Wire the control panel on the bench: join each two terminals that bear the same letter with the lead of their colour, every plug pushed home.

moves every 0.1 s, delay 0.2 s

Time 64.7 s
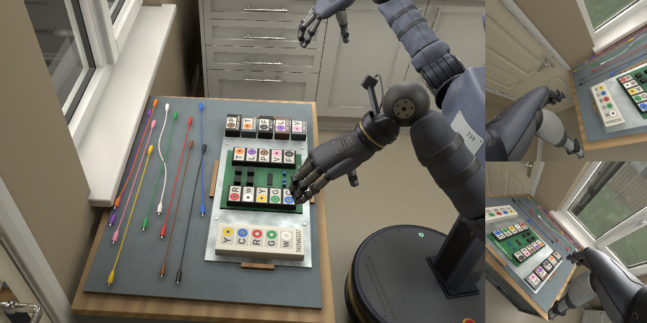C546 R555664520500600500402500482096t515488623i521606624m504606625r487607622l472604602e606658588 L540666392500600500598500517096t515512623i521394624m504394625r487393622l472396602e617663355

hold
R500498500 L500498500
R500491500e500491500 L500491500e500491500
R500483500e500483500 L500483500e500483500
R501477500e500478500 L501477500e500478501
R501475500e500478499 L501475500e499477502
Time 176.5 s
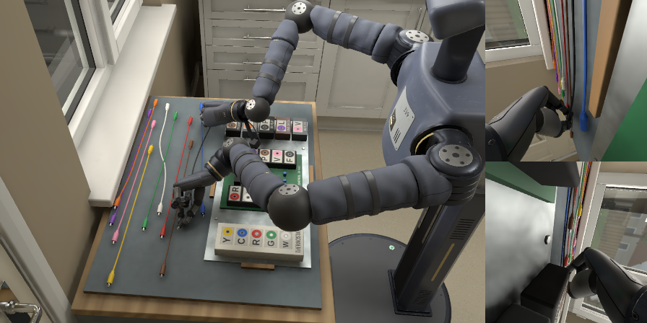C546 R473738528472556578406500467000t514538624i515559627m506544564r491541557l479541552e542667558 L463738426482556419598500479000t509463624i521446627m506456566r490459558l479460553e525682391

Rt501510497m500500501
Lt505486496i502511497m500500501r500499500l500500501
Lt501486496
hold
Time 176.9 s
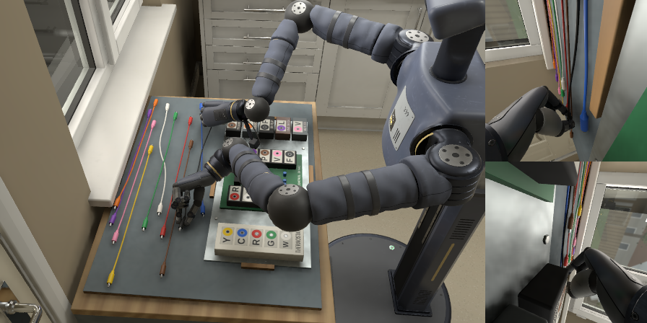C546 R473738528473556578406500467000t515537625i516559627m506544564r490542557l478542552e542667559 L462738426482556419598500479001t516465626i516444627m506455564r490457557l478459552e525682390

Rt502511496i502487496r500500501l500499501 Lt500484495i502514496
R500499499t502513495i502485495m500500499r500500499l501500500 L501499501t500483494i502516495m500500499l501500499
R500497498l500500499 L501497502r500500499l501499499
R500496497 L500496502t501483494m500499498
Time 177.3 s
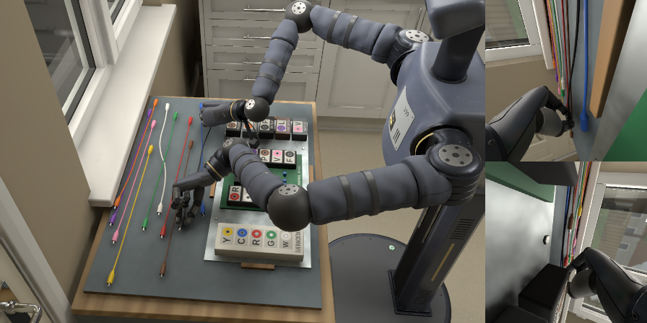C546 R473738528473556578406500467000t515538625i516559627m506544565r490542558l478541552e542667558 L462738426482556419598500479000t514465626i516443627m506456565r490457557l478459552e525682390

R500497497t502514496m500501499r500501499 L500497502
L500498501l500500499
R500499500
hold
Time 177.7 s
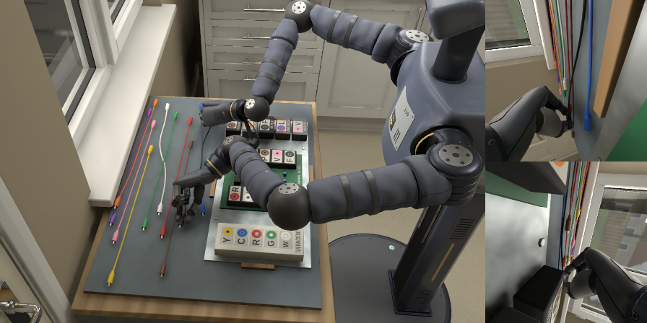C546 R473737527472556578406500467000t515537625i516559627m506545563r490543556l478541551e541666558 L463737427482556419598500479000t513465625i516444627m506455563r490457557l479458551e525681391

hold
hold
hold
L500504500t502485495r499499499
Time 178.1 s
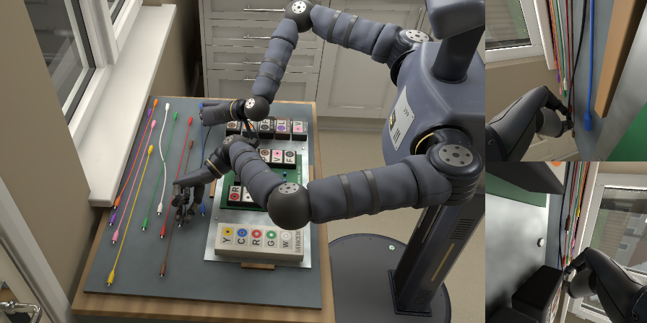C546 R473737527472556578406500467000t515538625i516559627m506545563r490543556l478541551e541666558 L463737427482556419598500479000t512465625i516444627m506455563r490457556l478458551e525681391

L500508500t501486496i503515496
L500509500
L501508500t501489497i501510497
L501505501t502496499i500502499
L500502501t503500500i499498501
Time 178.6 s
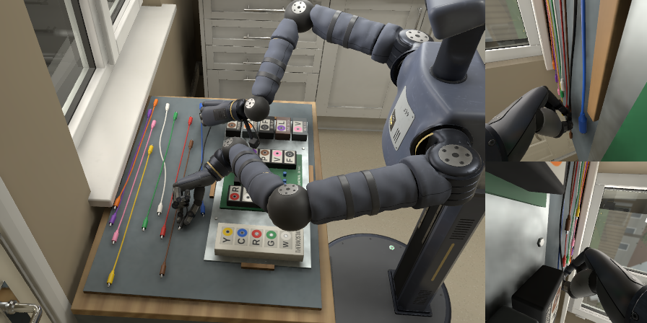C546 R473737527472556578406500467000t515538625i516559627m506545563r490543556l478541551e541666558 L462739427483556419598500479001t510466625i517445626m506455563r490457556l478458551e525683391

Lt502501500i499496501
L500501500t502501500i499494501
Lt501502499i499493500
Lt502507499i498487499m500501505r500500503l500501504
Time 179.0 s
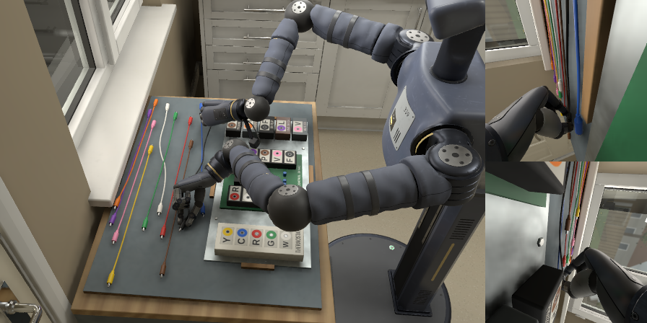C546 R473737527472556578406500467000t515538625i516559627m506545563r490543556l478541551e541666558 L463740427482556419598500479004t511469626i516445627m506455563r490457556l478458551e525683392

Lt503506498i498486497m500501506r500502506l500501503
Lt503501500i499486496m500501504r501504505l501502505
Lt502497500i500496499m500502504r500502505l500501502
Li500503501m500501504r500499503l500500502
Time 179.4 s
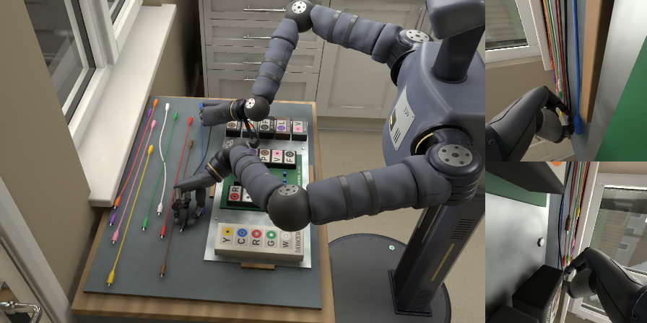C546 R473737527472556578406500467000t515538625i516559627m506545563r490543556l478541551e541666558 L463741427482556419598500479013t513474624i515436626m507456567r490458559l478459553e525684392

Lt501496500i501506502m500501504r500499503l500500502
Li500505501r500500502
Lt501497500i500503500m500499502l501500502
Lt501495499i501505499l501501502
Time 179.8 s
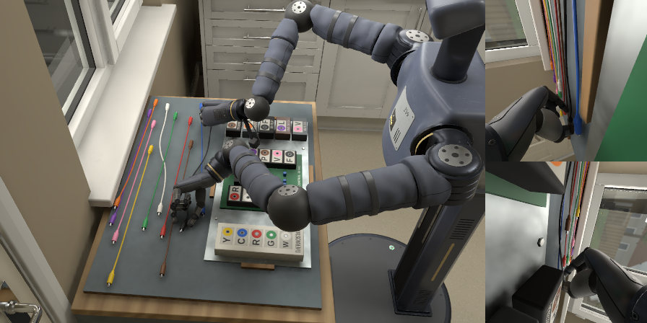C546 R473737527472556578406500467000t515538625i516559627m506545563r490543556l478541551e541666558 L463741427482556419598500479011t515472625i515433625m507458572r490459564l478460556e525684392

Lt501494498i501507498m500499498r500500498l501500500
Rt503515495i502486496 Lt500501500i500499500m499500501r500500501l500500501
Ll500500501
Li499496501m500500502
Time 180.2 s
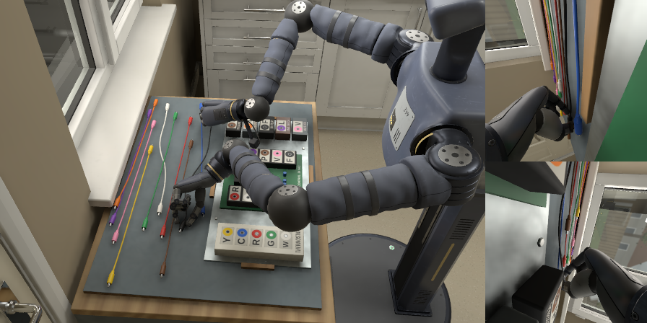C546 R473737527472556578406500467000t515538625i516559627m506545563r490543556l478541551e541666558 L463741427482556419598500479005t515467624i516438625m507457573r490459565l479461559e525684392

L500503500e499498503
L500507500i499498500
L500510500
L500512500
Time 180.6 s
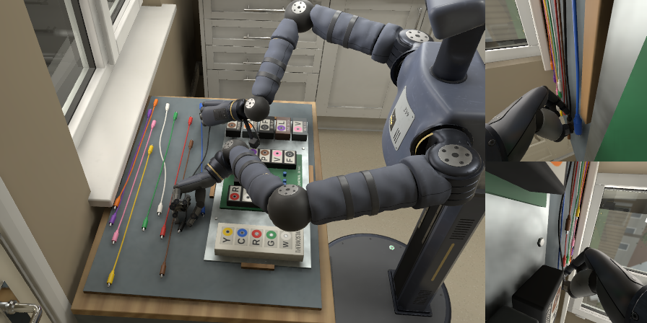C546 R473737527472556578406500467000t516539625i516560627m506545563r490543556l478541551e541666558 L463741427482556419598500479008t514470624i515437625m506457574r490459566l479461559e525683392

L500513500t502500500
Li499498501
hold
hold
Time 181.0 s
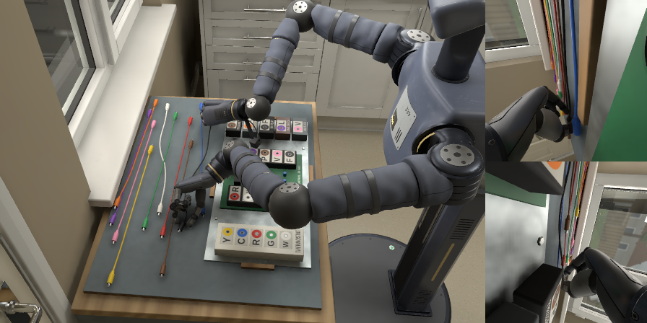C546 R473736527472556578406500467000t516539625i516560627m506545563r490543556l478541551e541666558 L463741427482555419598502479008t513470624i515437625m507457574r490459566l479461559e525684393

Lt503500500
Rt501513495 Li500497501
L500512499t504500500
L500507499
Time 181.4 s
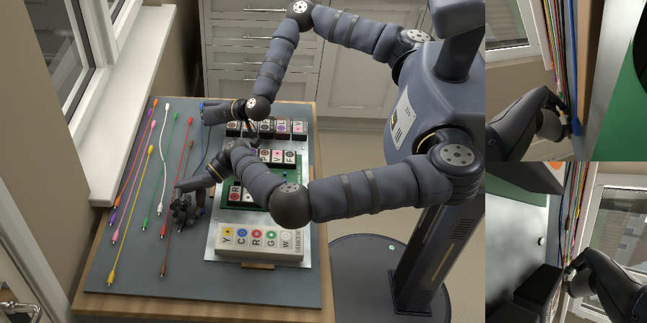C546 R473736527472556578406500467000t516539625i516560627m506545563r490543556l478541551e541666558 L463741427481555419598502479008t513470624i515437625m507457574r490459566l479461559e525684393

L500502499
L499500496502502497500t504501500
L500498494504504498500i499497500
L500501494503504499500i499497500
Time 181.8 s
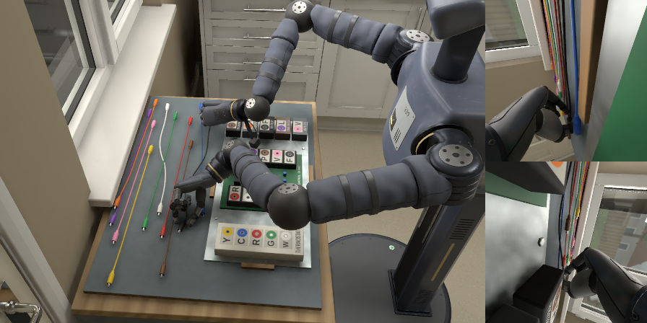C546 R473737527472556578406500467000t516539624i516560627m506545563r490543556l478541551e541666558 L463741427482556419598501478009t515470624i515437626m507457574r490459566l479461559e525683392

L500506495502502499500i500501500
L500510497501501499500t502500501i500502500
L500513497t503500501
Lt501497501i501507500
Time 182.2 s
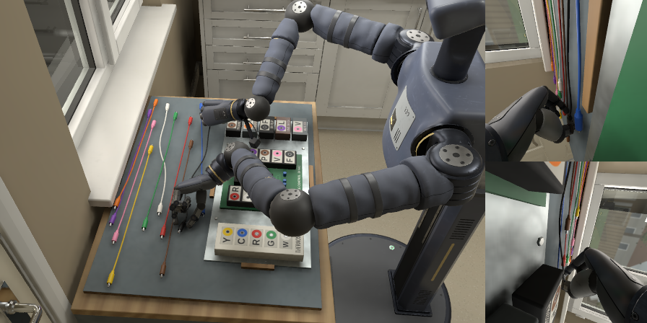C546 R473736527472556578406500467000t516539624i516560627m506545563r490543556l478541551e541666558 L463741426479559422597500474010t515470624i515434626m507457574r490459566l479461559e526682388

Lt501495500
L499513496t501495500i501509499
Lt501493500i501511499
Lt501494500
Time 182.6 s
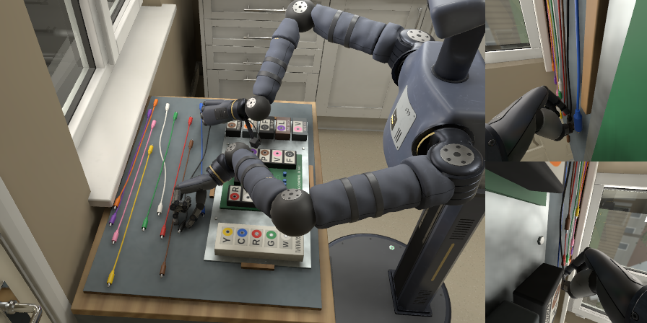C546 R473736527472556578406500467000t516539624i516560627m506545563r490543556l478541551e541666558 L462741426478559422596502474007t514468625i515436627m507457574r490459566l479461559e526683388

Lt501494499i502511498
Lt501495499
Lt501493498i502514496m500500499r500500499
Lt502488496i503519494m500500497r500500497l500500498
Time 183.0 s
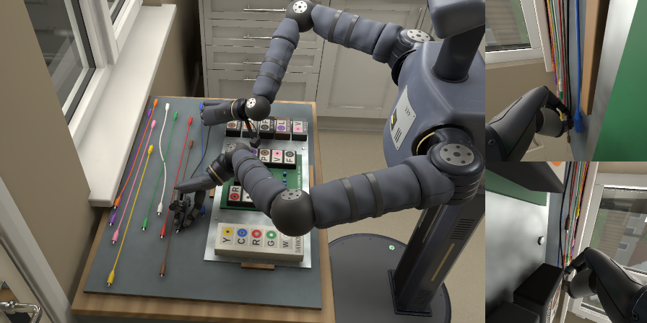C546 R473736527472556578406500467000t516539624i516560627m506545563r490543556l478541551e541666558 L462741426477559422596502473000t514463625i515439627m506457574r490459566l479461559e526683388

Lt502484494i504522492l501500497
L502511496i504522492m500500497r500500497
L502508496m500500497r500500497l501499497
L501504496m500500497r500500497
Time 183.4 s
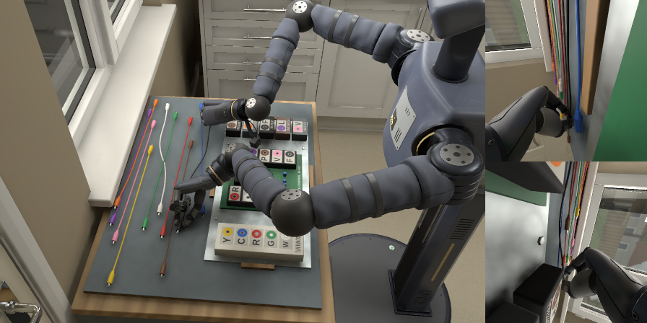C546 R473736527472556578406500467000t516539624i516560627m506545563r490543556l478541551e541666558 L462741426477559422596503473000t514461624i515440627m507457572r490460563l479461557e526683388

L501498497m500500497r500500497l500500498
L502494497m500500497r500499497l500500498
L501491498t502488496i503518494m500500497l500500498
L500493500t502491497i502513496m500500497r500499497l500499498
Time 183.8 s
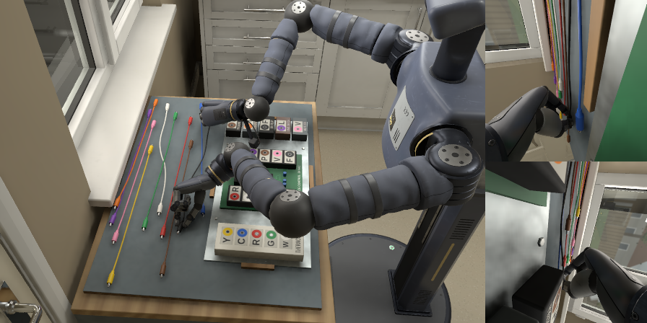C546 R473737527473556578406500467000t516539624i516560627m506545563r490543556l478541551e541666558 L462740425479559422596500473000t514462624i516442627m507456568r490460560l479460554e526682387

Lt501493498i501511497m500499498
L500499500t501491498r500499499
Lt501490497
Lr500499501
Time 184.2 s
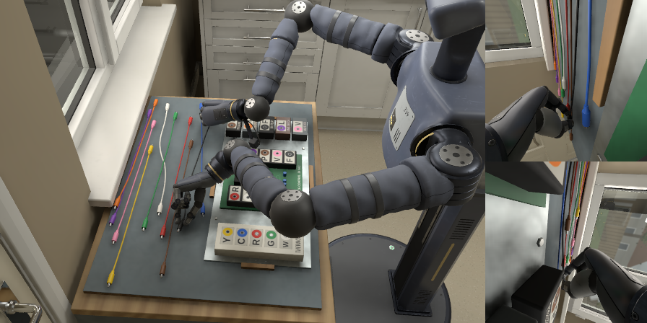C546 R473737527472556578406500467000t516539624i516560627m506545563r490543556l478541551e541666558 L462738425479560422596500474000t514464625i516442627m507456565r490458557l478459552e526681386

hold
R501497499499500500500t500515495i502482494 L500497501501500500500t502486495i502515495e499495501
R501491498498500500500t500515494 L500491502502500500500t502484494i503517494r499500499l500499500
R501482497495501499500 L502482504505500499500m500500499
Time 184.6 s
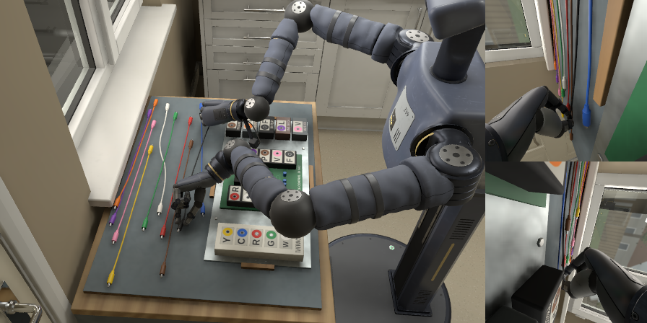C546 R473737527473556578406500467000t516539624i516560627m506545563r490543556l478541551e541666558 L463738425479560423596500474000t514463625i516442627m507456564r490458558l478459552e526681386

R503473496492502499500t501516494e507482508 L504473505508500498500l500499499
R505468496488503499500 L507467507512499497500r500499499
R507467496485503498500 L510467509515499496500
R508468498483504497500 L512467511516500495500
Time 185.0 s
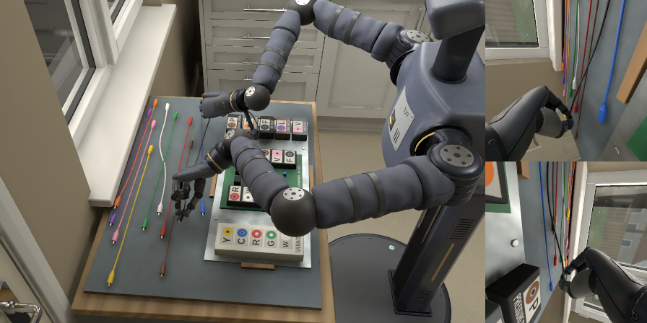C546 R474728525475563573405498469000t515539624i515560627m506545563r490543556l478541551e543662561 L464729427480567428596500474000t515463624i516442627m507455564r490458557l478458551e526676383

R508468498482504497500 L513467512517500495500
R508469498482504498500e511495511 L514467511518500496500e506486485
R509470499482504498500e518491518 L515469511518499496500
R511473500482504498500e519490517 L517473512517499495500
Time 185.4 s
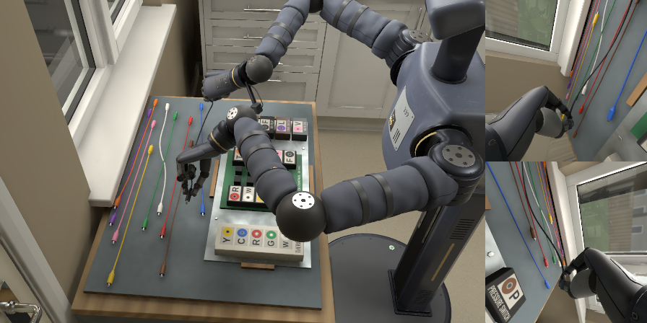C546 R477715523481581556403495475000t515539624i515560627m506545563r490543556l478541551e550656569 L469715433486584447597500474000t515463624i516442627m507455564r490457556l478458551e528671377

R513478501482504497500 L521478514517500495500
R514482502482504497500 L525482516518500495500
R516486503482504498500 L528486517518499495500t503483494i503518494m500499499
R517487503481504498500 L529488518518499495500
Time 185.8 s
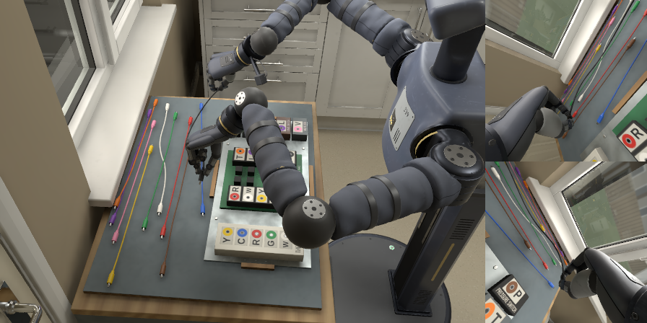C546 R483704522487594533402492483000t515539624i515560627m506545563r490543556l478541551e558653576 L478704439492595471597501475000t515463624i516442627m507455564r490457556l478458551e531668371

R517488503481504497500 L529488518518499495500t502484494i502517494
R518489503482504497500 L529489518518500495500i502517494
R518491503482504497500 L530491518517500495500e504505491
R519495502482504497500 L532495520517499495500t503481493i504520493e504507493
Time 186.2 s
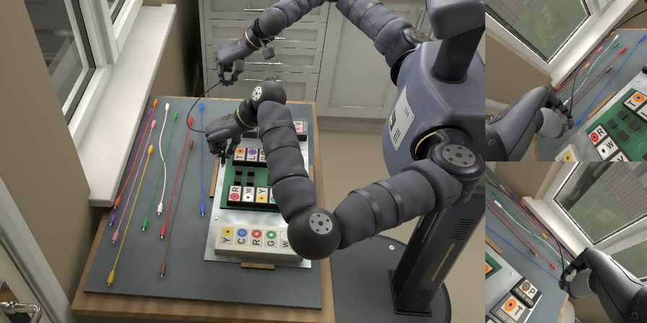C546 R490699522491599506401492491000t515539624i515560627m506545563r490543556l478541551e568655585 L491699448499600498597501476000t515463624i516442627m507454563r490457556l478458551e533670367

R521502501482504498500 L535502524518499495500t502484494i503517494e503514496
R523507501482504498500 L537507526518500495500e503518496
R524511500482504497500 L539511527518500495500t502484495
R524513499482504497500 L539513528518500496500t503484495
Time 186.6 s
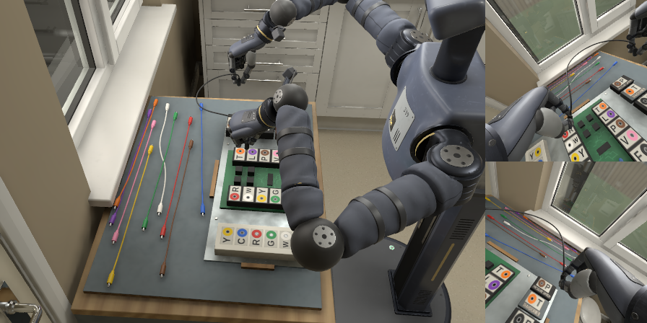C546 R499698522494598479400494499000t515539624i515560627m506545563r490543556l478541551e579660592 L505698459506597525597500477000t515463624i517442627m507454563r490457556l478458551e535674364

R524513499482504498500 L539514528517500496500
R521515498484503498500 L534515525515500496500
R518519496489502498500 L528519521511500497500
R513524493493501499500 L521523516506500498500
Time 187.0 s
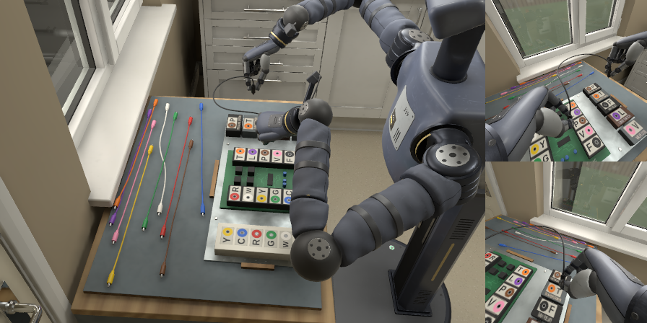C546 R510703521495589454400498506000t515539624i515560627m506545563r490543556l478541551e593666598 L522703472511587549597500477000t515463625i516442627m507454563r490457556l478458551e535685365

R509527491 L514527512503500499500
R508528490 L511529510e502519507
R507528490e495505499 L510528508
R506524491e494502499 L508523507
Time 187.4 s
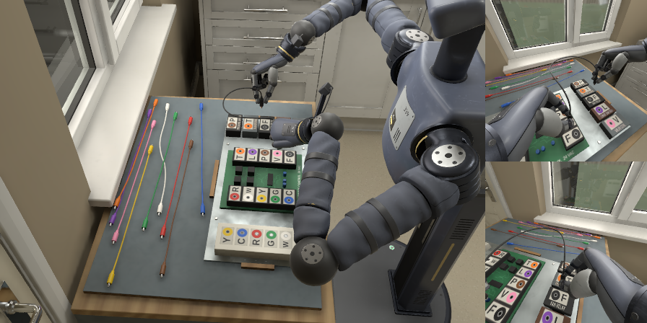C546 R515713517496584446400500507000t515539624i515560627m506545563r490543556l478541551e599670599 L531713479513582556597500477000t515463625i516442627m507454563r490457556l478458551e536696369

R504516494 L506517505
R503509496 L504510502
R502504498
L500501500
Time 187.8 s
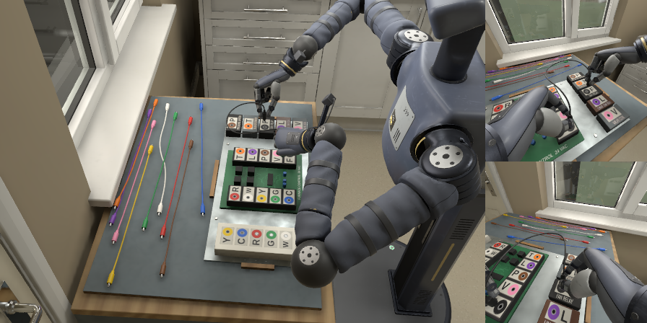C546 R517722514496584447400500507000t515539624i515560627m506545563r490543556l478541551e597671599 L534722482513582556597500477000t515463625i516442627m507454563r490457556l478458551e537702371

hold
L500500500
hold
hold
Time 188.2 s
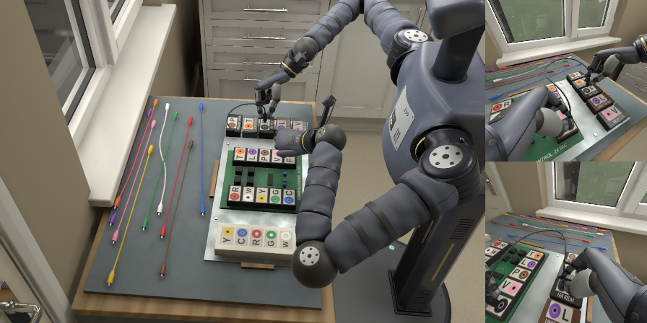C546 R518723514496584447400500507000t515539624i515560627m506545563r490543556l478541551e597672599 L534723482513582556597500477000t515463625i516442627m507454563r490457556l478458551e538703371

hold
hold
R500503501 L500501500500500501500
R500505501500500501500 L500503500500500503500
R501507500500500502500 L501504500501500503500
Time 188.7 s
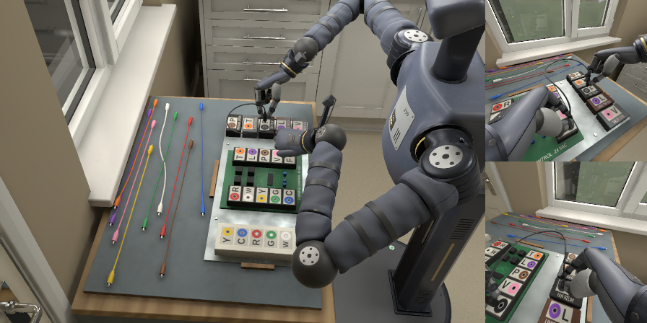C546 R518723514496585447400500507000t515539624i515560627m506545563r490543556l478541551e597672599 L534723482513582556597500477000t515463625i516442627m507455563r490457556l478458551e538703371

R501507500500500502500 L501505499501500503500
R501506500 L500505499
R500505500 L500505500t502483494i503516495
R500504500 L500505500
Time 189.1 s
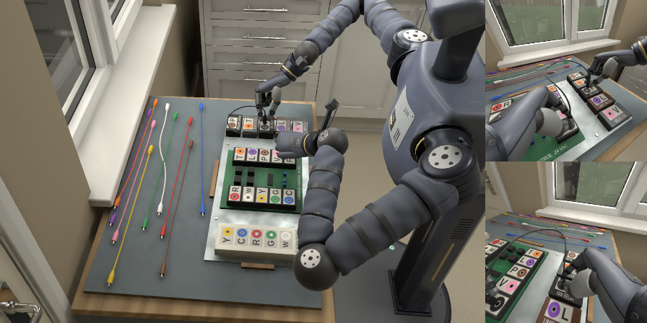C546 R518726514494584447400498507000t515539624i515560627m506545563r490543556l478541551e597673599 L534725482510582557597505477000t515463625i516442627m507454563r490457556l478458551e539705371

R500504500 L500504500
hold
Lt501482493i502521492
Rt501519493i504479493 Lt502479492i503524491
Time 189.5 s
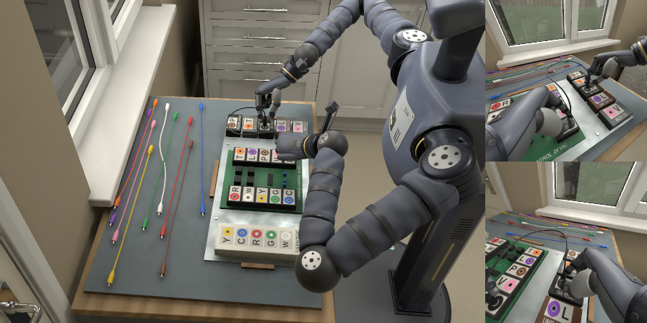C546 R518728514494584447400498507000t515539624i515560627m506545563r490543556l478541551e597673599 L534726482509582557597505477000t516462624i517441627m507454563r490457556l478458551e540706370

Rt501521491i504477491 Lt502476490i503526489
Rt502524490i504474490 Lt503474488i505528488
Rt502526488i504471487 Lt503471486i506531486
Rt503528486i506469486 Lt504470486i505532485
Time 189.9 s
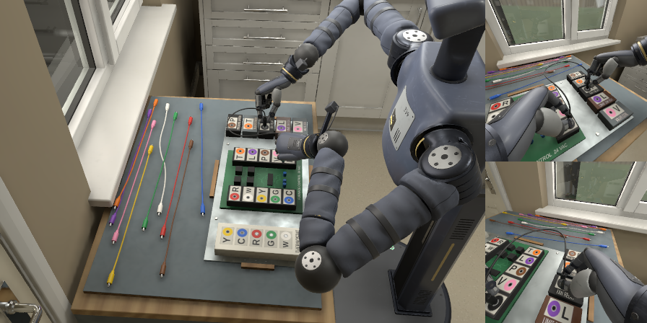C546 R518728514494584447400498507000t515539624i515560627m506545563r490543556l478541551e597673599 L534726482509582557597505477000t515462624i516442627m507454563r490457556l478458551e540706370

Rt503526488i504471487m500500499 Lt503471486
Rt504522490i503474489 Lt504471486
Rt505525489i505471488
Rt505528487i505469486
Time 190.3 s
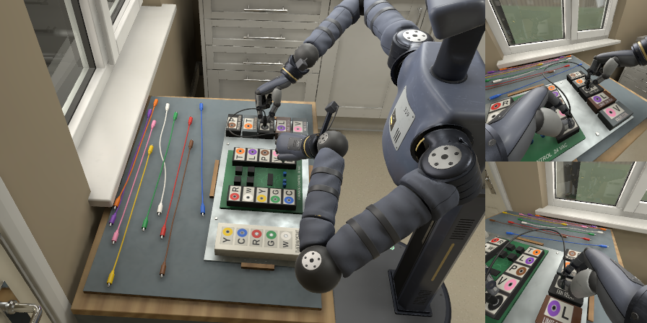C546 R518728514494584447400498507000t513540624i516560627m506545563r490543556l478541551e597673599 L534726482509582557597505477000t515462624i516442627m507454563r490457556l478458551e540706370

Rt505529486i506467485 L500502500
R500503500 L500503500
R500505500t505524489i505472488 L501505499
R501507501t505523490i504473489 L501507499
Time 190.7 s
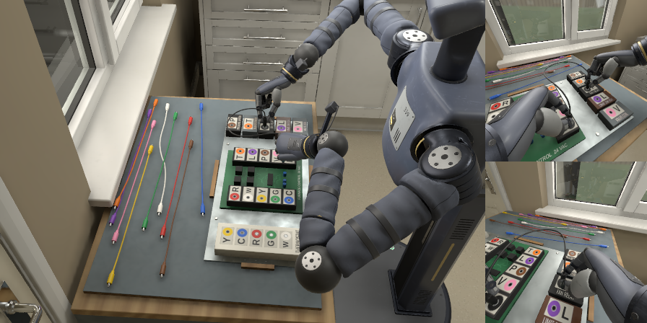C546 R518728514494584447400498507000t513540624i516560627m506545562r490543556l478541551e597673599 L534726482509582557597505477000t515461624i516442627m507454563r490457556l478458551e540706370

R501509501t505526488i505470487 L501508499
R501510501t505528486i506468485 L501509500
R501509501t504529486i505467485 L501509500
R501509501t504528486
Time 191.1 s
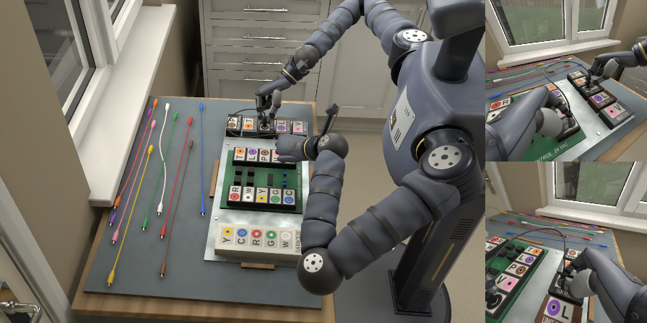C546 R518729514493584447400497507000t515540624i516560627m506545562r490543556l478541551e597674599 L534727481509581558597506477000t516461624i516442627m507454563r490457556l478458551e541707370

Ri505467485
hold
Lt501472486
R500507500t504525488i505469486 Lt501474488i506530486
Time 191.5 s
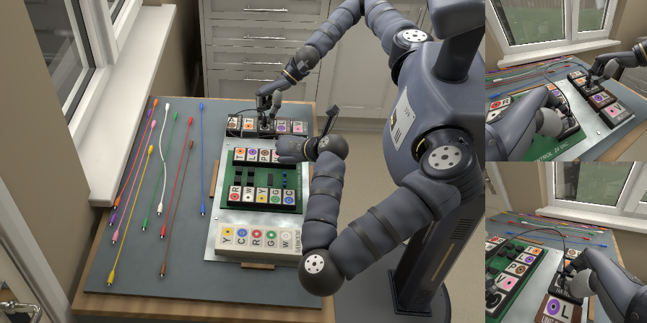C546 R518729514493584446400496507000t515541623i517560627m506545562r490543556l478541551e597674599 L534728481508581558597506477000t517461624i516442627m507454563r490457556l478458551e541707369

R500505500t503523490i504471488 L501504501t500476490i505528488
R500503500t502516494i503480493 L501503501t500484494i504519493
Rt501504499i501495499 L500502501t500496499i501505499
R500503500t500499500i500501500 L500502501t500501500i499499500
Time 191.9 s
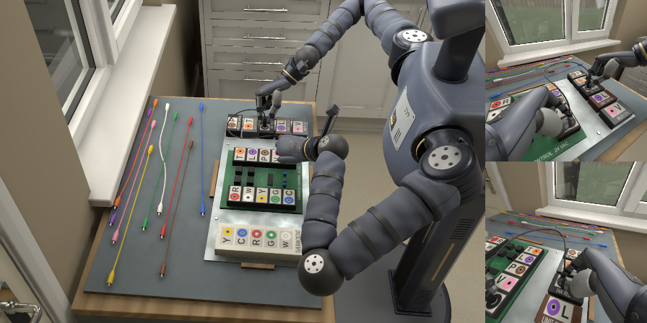C546 R518729514493584447400497507000t515541623i516561627m506545562r490543556l478541551e597674599 L534728481509581557597506477000t516461624i516441627m507454563r490457556l478458551e541707369

R499502500t500498500i500502500 L499501501t500502500i498498500
Rt500497499i500502499 Lt500503499i499498499
Rt500495500i499505499m500500501r500500501l500500501 Lt500505500i499495499m500500501r500501501l500500501
R500499500t500491500m500499505r500498503 L500499501t499509500i499494499m500502504r500502503l501502503
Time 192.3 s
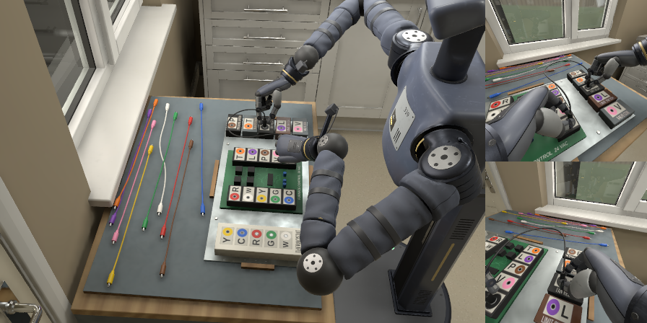C546 R518730514494584447400498507001t515538624i517563628m506545562r490543556l478541551e597674599 L534728481509582557597505477002t517464624i516439627m507454563r490457556l478458551e541707370

R499495500t500493501i499501499m500497506r500497504l501498505 L500497501t499506500i499497499m500502507r500503504l501503504
R498491500t500496501i499498499m500499504r500498507l501499503 L500495501t499502500i500500499m500501504r500501506l500501504
R498490500m500498504l501498504 L500494501i500502499m500502504r500501504l500501503
R499491500i500498499m500499504r500500504l501498503 L499494501m500501504r500500504
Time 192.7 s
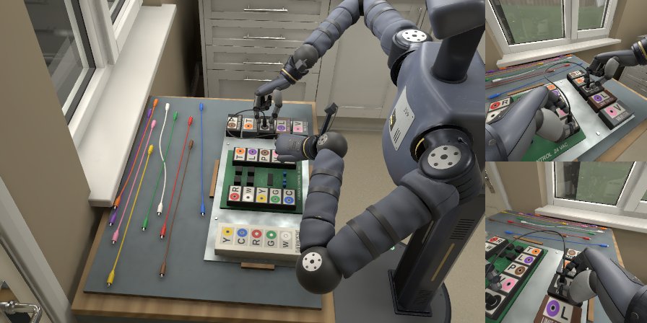C546 R517728514494584447400498507010t515530624i516566626m506543567r490541560l478540554e597674599 L534727482510582557597505477011t516471624i515434626m507457568r490459560l478461554e540707370

Rr500500502l501499503 Ll501500502
R500499500i500499500m500500502r500500502 Lr500500502l501500502
Rm500501502 Lm499499502r500500502
Rl500501501 Ll500500502
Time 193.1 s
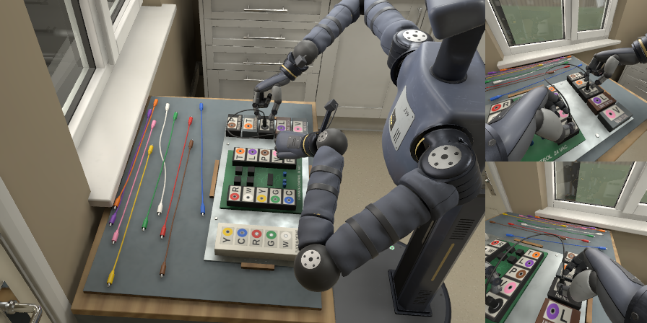C546 R517725515494584447400498507009t515530625i515564625m506542572r490540565l479538558e597673599 L534725482509582557597505477009t515470624i515436625m507458572r490460565l479461558e539706371

hold
Rm500501501 Lm500499501
Rm500501501
L500500499
R499500499t500506500i501494500 Lt499496500i500504500
hold
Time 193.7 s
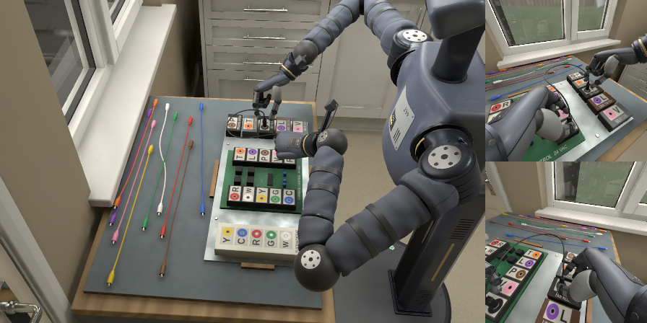C546 R517725515494584447400498507009t515530625i515564626m507543574r490540566l479539559e597673599 L534725482509582557597505477009t515470624i515436625m506456574r490460566l478461560e539706371

Rt500506500i501494500 Lt500496500i500504500
Rt500505500i500494500 Lt500496500i500505500
Rt500505500i500494500 Lt500496500
Rt499500500 Lt500496500i500505500
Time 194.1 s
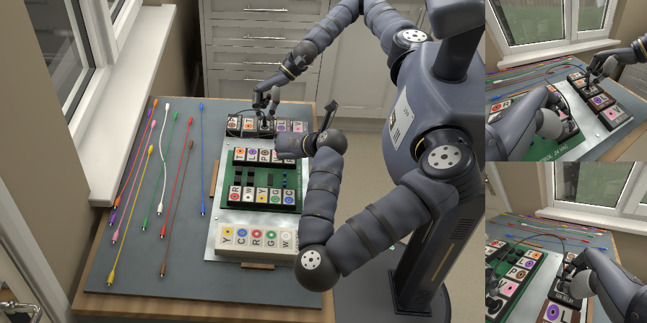C546 R517725514494584447400498507000t515536625i516558626m507544574r490540566l479539559e596673599 L534725482510582557597505477003t515466624i516440625m506456574r490460566l478461560e539706371

Rt500506497i501493497r500500499 Lt500496500i500505500
Rt501514494i502487494m500500497r500500497l500500498 Lt500499499i500502499
Rt502521492i503483492 Lt501492497i502508496m500500499r500500498l501500499
Rt502519493i503482492m500500497r500500497l501500497 L500500500t502485495i503514494m500500497r500500497l501500497
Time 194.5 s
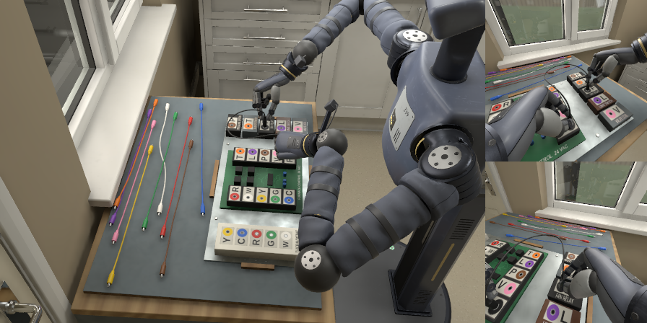C546 R517725514494584447400498507000t515536625i516554626m507544574r490540566l479539559e597673599 L534725482509582557597505477000t515463625i516444626m506456574r490460566l478461560e539706371

Rm500500497r500500497 Lt502482493i503517493r500500497
R500499500m500500497r500500497l501501498 Lm500500497r500500497l501500497
Ri496484492m500500497r500500497l500500498 Lm500500497r500500497
Rt503510497i494494497m500500497r500500497l500500498 Lt502490496i502510495m500500497r500500497l500500498
